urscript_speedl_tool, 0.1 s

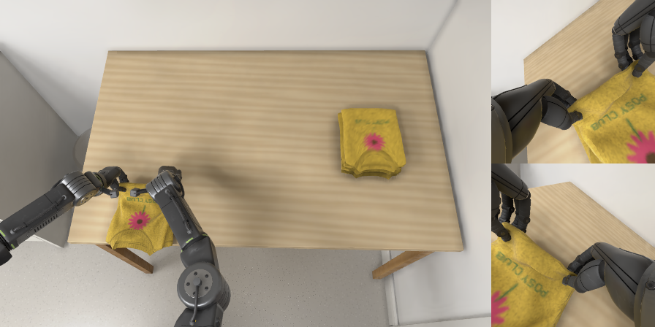R -282 1098 417, -17 98 -13, -2 13 99, 3, tips 15 31 105, 19 47 106, 4 46 105, -11 41 103, -23 41 92. L -408 1098 418, 16 98 -14, -8 -13 -99, 2, tips 14 -33 103, 19 -48 106, 4 -48 106, -11 -40 102, -23 -42 92. Base. Camera 1952, -3 91 41, 100 4 0

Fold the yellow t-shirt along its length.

speedl(in_tool([0.013, 0.030, 0.027, -0.02, -0.01, -0.10]), a=5) # right
rq_move(255) # right
set_thumb([0.000, 0.000, 0.000]) # right
set_index([0.000, 0.000, 0.000]) # right
set_middle([0.000, 0.000, 0.000]) # right
set_ring([0.000, 0.000, 0.000]) # right
set_little([0.000, 0.000, 0.000]) # right
speedl(in_tool([-0.021, -0.017, 0.027, 0.05, 0.01, -0.07]), a=5) # left
rq_move(255) # left
set_thumb([0.000, 0.000, 0.000]) # left
set_index([0.000, 0.000, 0.000]) # left
set_middle([0.000, 0.000, 0.000]) # left
set_ring([0.000, 0.000, 0.000]) # left
set_little([0.000, 0.000, 0.000]) # left
set_base([0.000, 0.000, 0.00])
